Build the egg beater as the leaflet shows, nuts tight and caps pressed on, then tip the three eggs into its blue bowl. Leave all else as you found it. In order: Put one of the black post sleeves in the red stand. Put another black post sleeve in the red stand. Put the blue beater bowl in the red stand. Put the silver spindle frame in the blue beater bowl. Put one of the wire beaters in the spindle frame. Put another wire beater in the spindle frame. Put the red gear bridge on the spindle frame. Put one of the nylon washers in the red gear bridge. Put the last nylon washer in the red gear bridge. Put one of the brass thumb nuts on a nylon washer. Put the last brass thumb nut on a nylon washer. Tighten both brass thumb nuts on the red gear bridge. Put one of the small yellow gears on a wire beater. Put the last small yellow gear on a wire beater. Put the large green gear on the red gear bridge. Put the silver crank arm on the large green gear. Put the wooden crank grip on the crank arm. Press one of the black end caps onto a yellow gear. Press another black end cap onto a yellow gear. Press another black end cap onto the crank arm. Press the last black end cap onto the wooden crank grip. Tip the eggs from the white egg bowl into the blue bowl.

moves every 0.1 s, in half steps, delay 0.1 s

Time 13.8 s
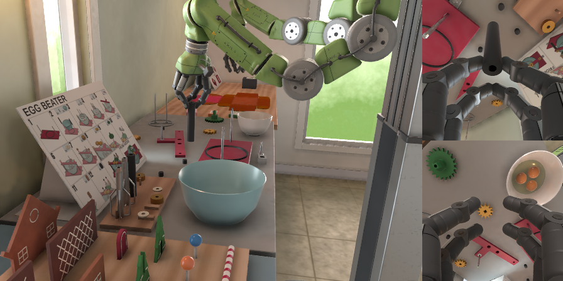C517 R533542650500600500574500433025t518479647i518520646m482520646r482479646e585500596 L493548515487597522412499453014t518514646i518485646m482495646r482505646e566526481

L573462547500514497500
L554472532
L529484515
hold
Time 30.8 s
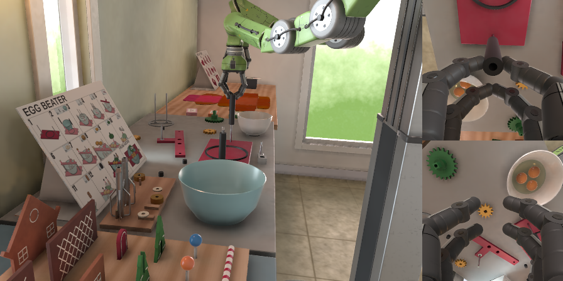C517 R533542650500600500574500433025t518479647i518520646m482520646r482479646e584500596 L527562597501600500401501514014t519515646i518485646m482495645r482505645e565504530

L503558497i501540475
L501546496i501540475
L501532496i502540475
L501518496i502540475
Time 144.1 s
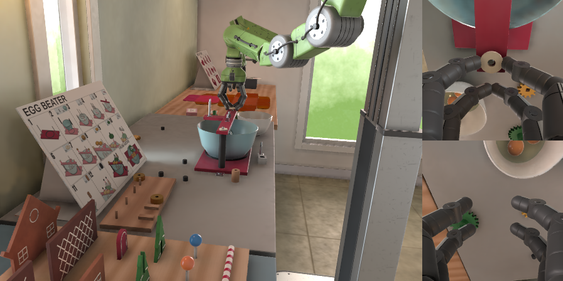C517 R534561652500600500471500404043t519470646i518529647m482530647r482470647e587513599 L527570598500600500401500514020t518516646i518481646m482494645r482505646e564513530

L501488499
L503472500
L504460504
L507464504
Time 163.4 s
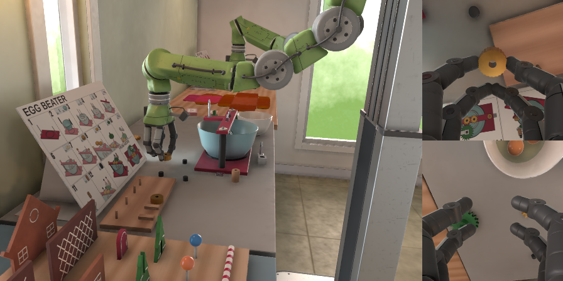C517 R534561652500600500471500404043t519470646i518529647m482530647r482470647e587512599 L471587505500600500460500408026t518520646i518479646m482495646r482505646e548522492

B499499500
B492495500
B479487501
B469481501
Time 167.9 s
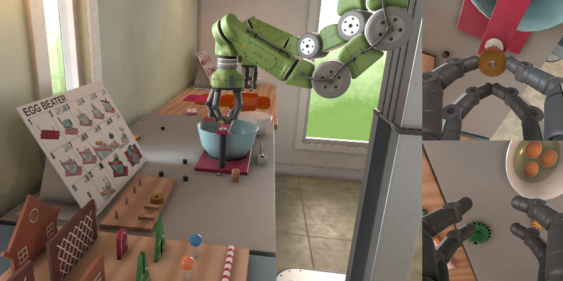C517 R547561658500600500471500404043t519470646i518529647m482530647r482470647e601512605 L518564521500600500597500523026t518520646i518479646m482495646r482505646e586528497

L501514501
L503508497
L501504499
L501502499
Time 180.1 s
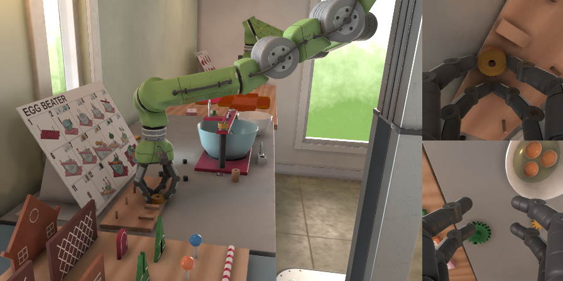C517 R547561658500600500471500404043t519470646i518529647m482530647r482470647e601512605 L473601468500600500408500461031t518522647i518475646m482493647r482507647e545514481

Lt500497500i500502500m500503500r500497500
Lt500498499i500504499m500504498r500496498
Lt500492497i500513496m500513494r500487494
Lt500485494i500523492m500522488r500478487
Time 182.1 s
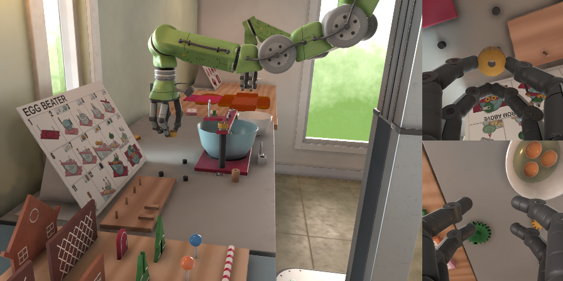C517 R547561658500600500471500404043t519470646i518529647m482530647r482470647e601512604 L474571517500600499464499407026t518519646i518478646m482495646r482505646e550513501

L521468615503418500500
L522472613501418501500
L523476615500418500500
L528478613501420499500
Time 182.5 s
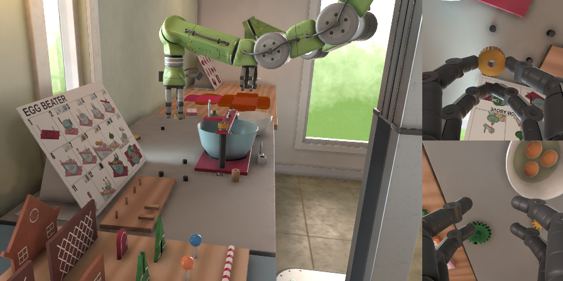C517 R547561658500600500471500404043t519470646i518529647m482530647r482470647e601512604 L478565541500600499521500402026t518519646i518478646m482495646r482505646e550512511

L532480614503424500500
L536482613501426501500
L540482611501430501500
L547484609501434501500
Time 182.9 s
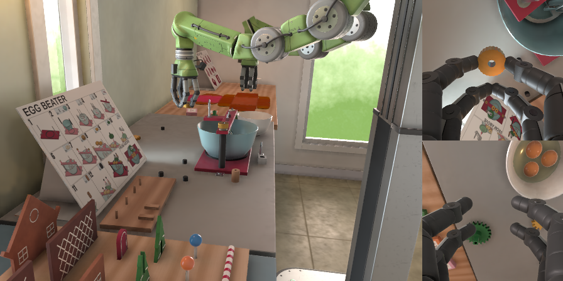C517 R547561658500600500471500404043t519470646i518529647m482530647r482470647e601513604 L485561565500600499569500428026t518519646i518478646m482495646r482505646e550508523

L558486603501442499500
L569488594501450499500
L588492570501470501500
L603494541501488501500
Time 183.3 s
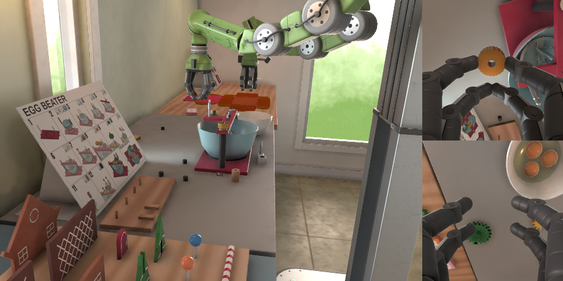C517 R547561658500600500471500404043t519470646i518529647m482530647r482470647e601512604 L497559587500600499591499459026t518519646i518478646m482495646r482505646e553505535

L609498504
L604498477
L580502464
L555502466
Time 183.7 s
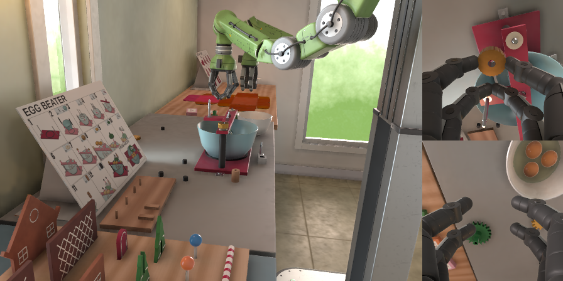C517 R548561658500600500471500404043t519470646i518529647m482530647r482470647e601512604 L519559588499600500592501462026t518519646i518478646m482495646r482505646e567515532

L527502479
hold
hold
hold
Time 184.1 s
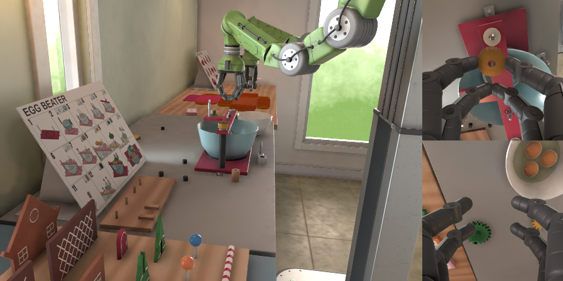C517 R547561658500600500471500404043t519470646i518529647m482530647r482470647e601512605 L524559584500600500592500461026t518519646i518478646m482495646r482505646e572518528

hold
hold
L503498494
L501498493
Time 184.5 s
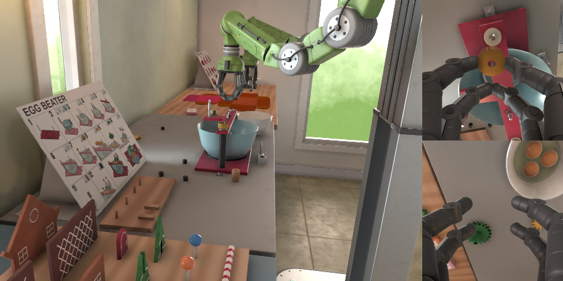C517 R547561658500600500471500404043t519470646i518529647m482530647r482470647e601512604 L523559584500600500592500461026t518519646i518478646m482495646r482505646e572518528

hold
hold
hold
hold
L507508507
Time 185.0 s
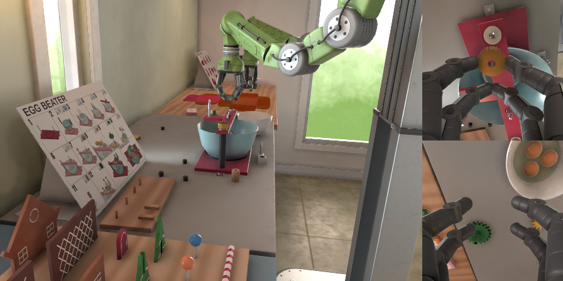C517 R547561658500600500471500404043t519470646i518529647m482530647r482470647e601512605 L523559584500600500592500461026t518519646i518478646m482495646r482505646e572518528

L512520516
L514528520
L511530518
L508524509
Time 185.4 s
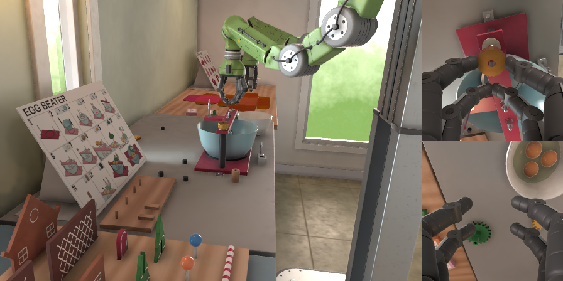C517 R547561658500600500471500404043t519470646i518529647m482530647r482470647e601512604 L525564587500600499592500461026t518519646i518478646m482495646r482505646e572519529

L504514501
L503506497
L503504497
hold
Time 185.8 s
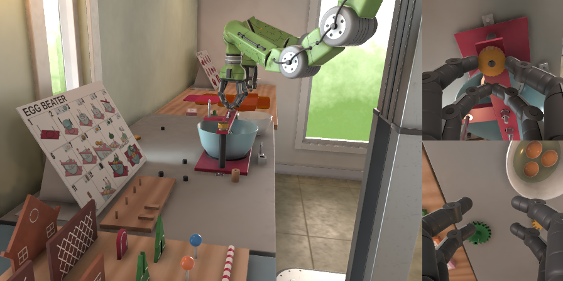C517 R547561658500600500471500404043t519470646i518529647m482530647r482470647e601512604 L526567588500600500592500461026t518519646i518478646m482495646r482505646e573521529

hold
hold
hold
hold
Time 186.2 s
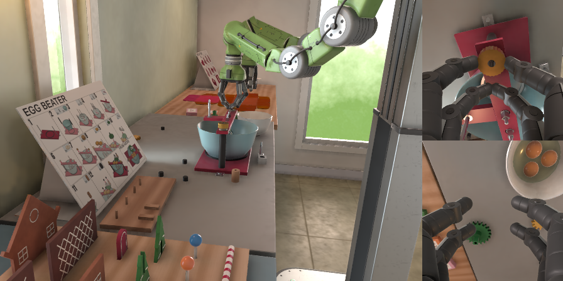C517 R547561658500600500471500404043t519470646i518529647m482530647r482470647e601512604 L526567588500600500592500461026t518519646i518478646m482495646r482505646e573521529

L501498499
hold
hold
hold
L501500499
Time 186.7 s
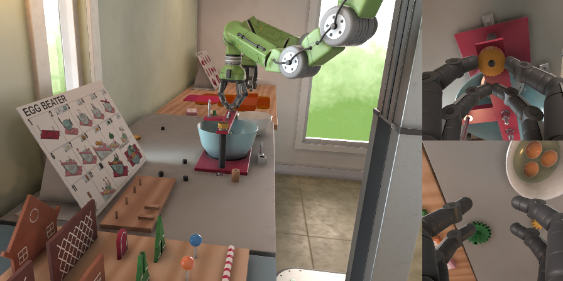C517 R547561658500600500471500404043t519470646i518529647m482530647r482470647e601512604 L525567589500600500592500461026t518519646i518478646m482495646r482505646e573521529

L501504499
L501506499
L501508499
L501498499
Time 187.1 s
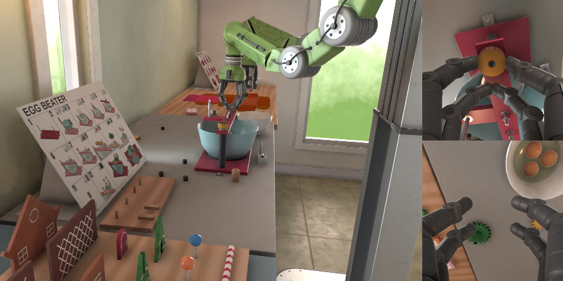C517 R547561658500600500471500404043t519470646i518529647m482530647r482470647e601512605 L525568588500600500592500461025t518519646i518478646m482495646r482505646e573521529

hold
hold
hold
hold
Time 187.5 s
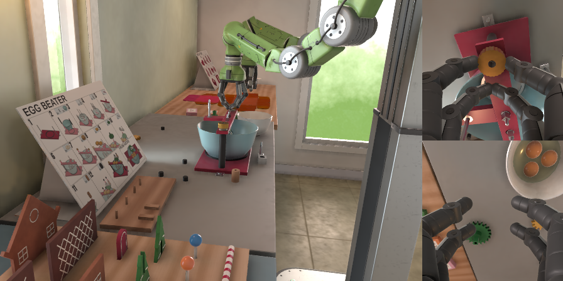C517 R547561658500600500471500404043t519470646i518529647m482530647r482470647e601513605 L525568588500600500592500461025t518519646i518478646m482495646r482505646e572521529

hold
L496500502500546500500
L489500506500594500500
L488498511501616499500
L491498513503618500500
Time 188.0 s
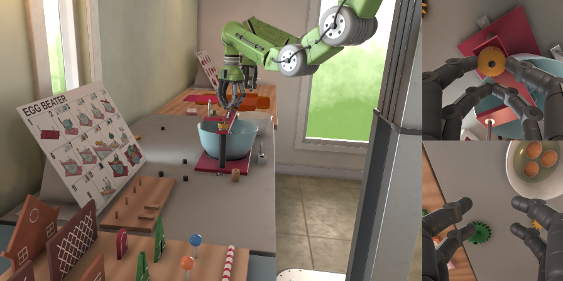C517 R547561658500600500471500404043t519470646i518529647m482530647r482470647e601512605 L524568589500600500568500427025t518519646i518478646m482495646r482505646e572520530

L494498516501618501500
L498498517501618501500
L502498518500618500500
L505498518500618500500
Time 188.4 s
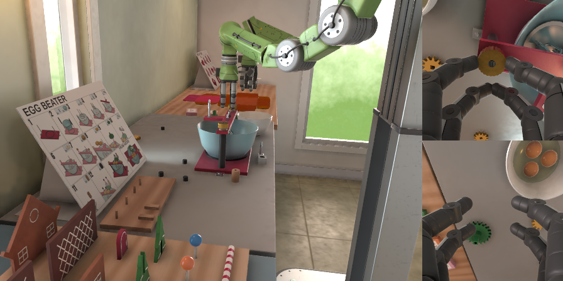C517 R547561658500600500471500404043t519470646i518529647m482530647r482470647e601513605 L522568593500600500491500400025t518519646i518478646m482495646r482505646e570516533

L509498516501618501500
L514498515501618501500
L516498512501618501500
L519500509500618500500
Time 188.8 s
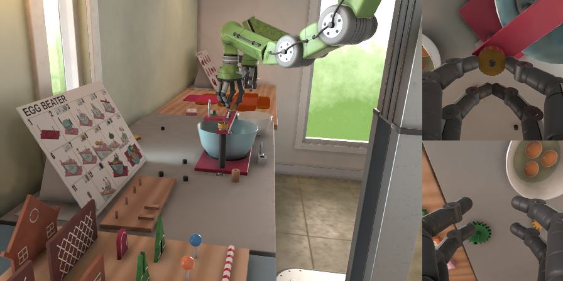C517 R547561658500600500471500404043t519470646i518529647m482530647r482470647e601512604 L524568597500600500419500441025t519519646i518478646m482495646r482505646e570514535

L520500505500618500500
L521498500500618500500
L520498496500616500500
L519500493500616500500
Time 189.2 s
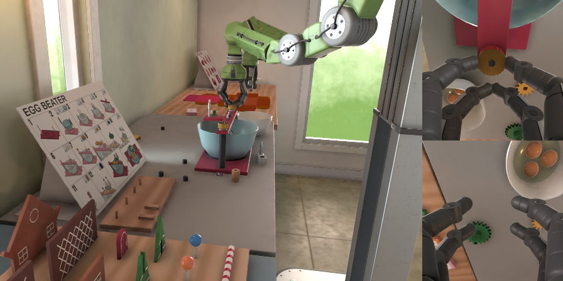C517 R547561658500600500471500404043t519470646i518529647m482530647r482470647e601512604 L528568598500600500402500522025t519519646i518478646m482495646r482505646e572512535

L518498489500618500500
L516498485501618499500
L512498484501618499500
L509500481500618500500
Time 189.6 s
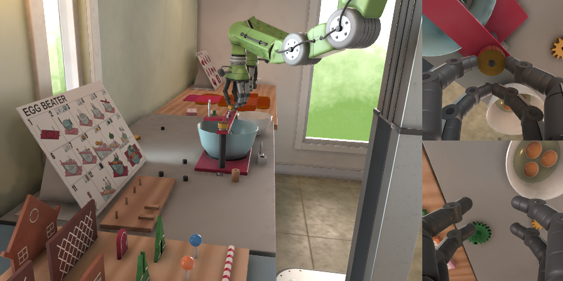C517 R547561658500600500471500404043t519470646i518529647m482530647r482470647e601512605 L531568596500600500451500587025t519519646i518478646m482495646r482505646e574512533

L506500481501618501500
L502500480501618501500
L497498479500618500500
L493498481500618500500
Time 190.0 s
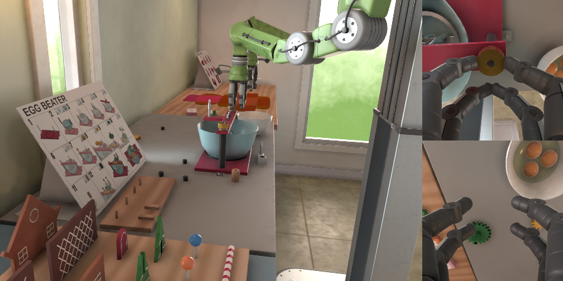C517 R547561658500600500471500404043t519470646i518529647m482530647r482470647e601512605 L532568592500600501533500595025t518518646i518477646m482495646r482505646e576511529

L491500484500618500500
L488500487500612500500
L492498491500572500500
L498498496500528500500
